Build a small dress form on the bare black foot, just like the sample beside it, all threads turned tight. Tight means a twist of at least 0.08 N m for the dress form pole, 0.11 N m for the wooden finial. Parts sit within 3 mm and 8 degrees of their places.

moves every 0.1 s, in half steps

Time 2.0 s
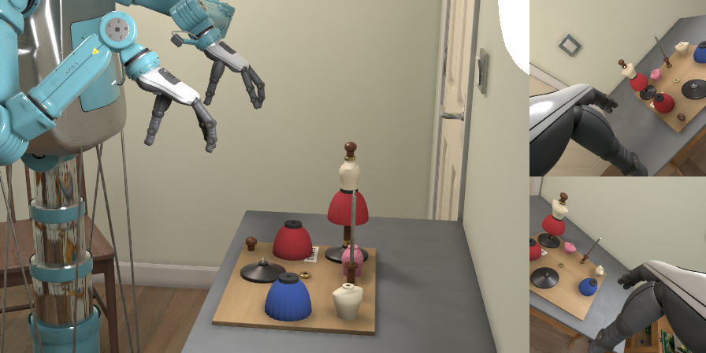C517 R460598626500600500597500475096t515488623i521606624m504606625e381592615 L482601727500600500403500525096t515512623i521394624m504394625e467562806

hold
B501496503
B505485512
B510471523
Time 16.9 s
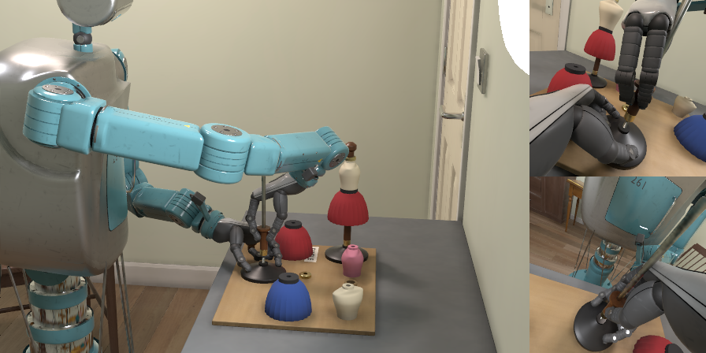C517 R500658663488597479409497542008t515536624i524558624m506559624e480602619 L499674664536549421409501459035t515488624i515419626m506457574e416660750

R502510499
R502514499
R500516500
R500514500 Li500502499
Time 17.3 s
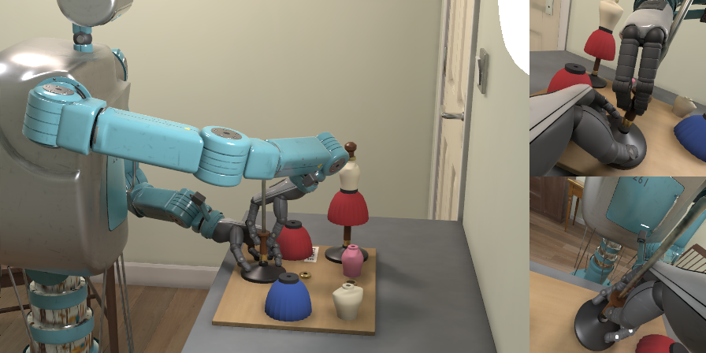C517 R499660663487597479409497542008t515536624i524558624m506559624e479603619 L499674664536549421409501459035t515488624i515419626m506457574e416660750

R503510500
R503506500
hold
Li500503500
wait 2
R502502499500514500500
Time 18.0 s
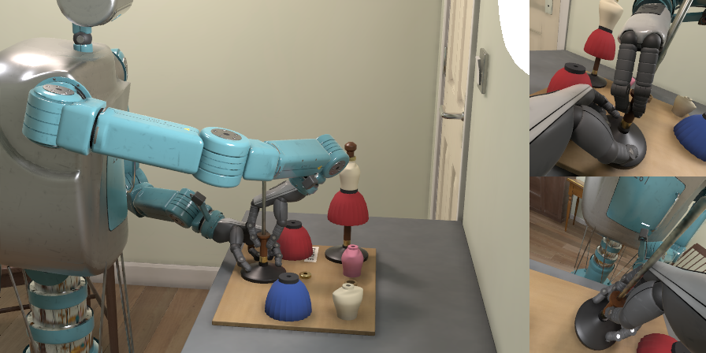C517 R500661663487597479409497542008t515536624i524559624m506559624e479604620 L499674664536549420409500459035t515488624i515418625m506457574e416660750

R502502499500530500500
R502502496500558500500 Li500503501
R502502496500582500500e486510402
R502502493500600500500
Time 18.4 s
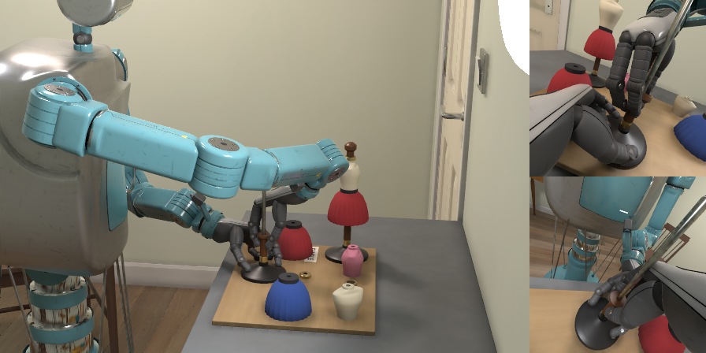C517 R500661663481597485431498573008t515536624i524558624m506559624e478606607 L499674664536549420409500459035t515488624i515419626m506457574e416660750

R502504493503608500500
R499504493503612500500e449506373
R499504493500610500500
R498504494500600500500
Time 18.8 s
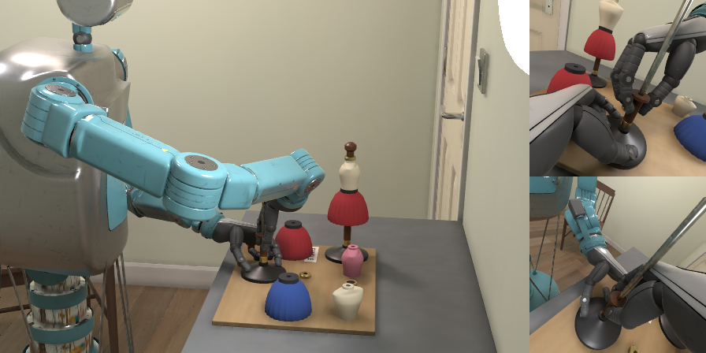C517 R499661662477597502502498600008t515536624i524558624m506559624e469606583 L499674664536549421409501459035t515488624i515419626m506457574e416660750

R496504495501588502500 Li500502499
R496504495501582502500
R496504498500578500500
R494504499500576500500
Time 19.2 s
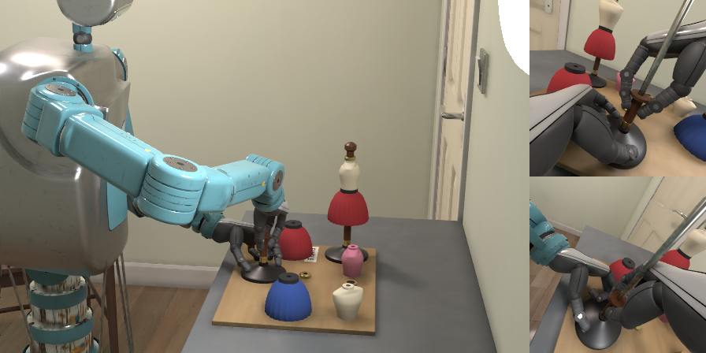C517 R499661662482597515559498581008t515536623i524558624m506559624e461604571 L499674664536549420409500459035t515488624i515419625m506457574e416660750

R494504499500576500500
R494504499500584500500 Li499502500
R493504501500594500500
R494504502502604499500
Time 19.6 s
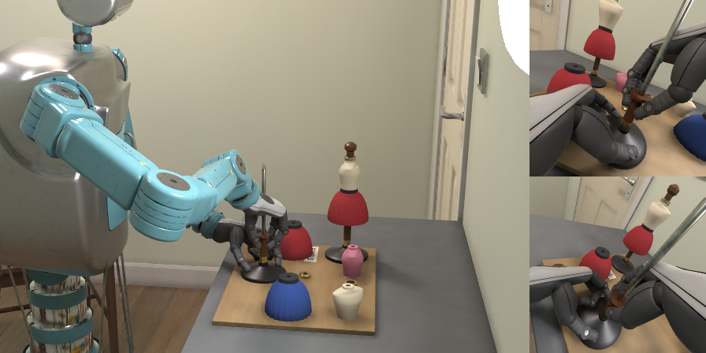C517 R498661662494597523594498534008t515536623i524559624m506560624e459612572 L499674664536549420409500459035t515488624i515419625m506457574e416660750

R495504504502610499500
R495502504500608500500
R497502505500598500500e528556609
R498502504499576498500 Lt493498500
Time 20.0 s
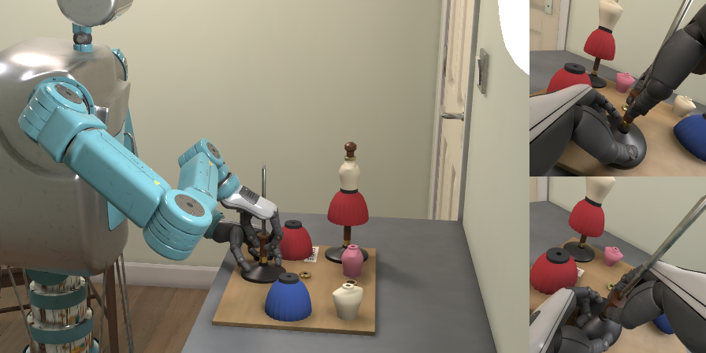C517 R498661663512597522592498461008t515536623i524559624m506560624e463625590 L499674664536549420409501459035t515488624i515419625m506457574e416660750

R498502504499550498500
R500502503498526501500i498492497m500492497
hold
hold
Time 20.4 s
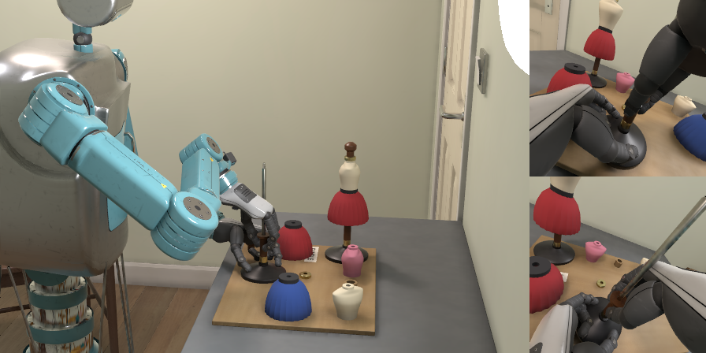C517 R498661663516597518581497441008t514536623i524559624m507560625e464629598 L499674664535549420409500460035t515488625i515419625m506457574e416660750

Rt503512496i498493498m499493497 Lt494498499
R501502502500496500500t501504499i499497499m500497499
R500502500500486500500t500499500i500501500m500501500
R502502499500470500500t500499500
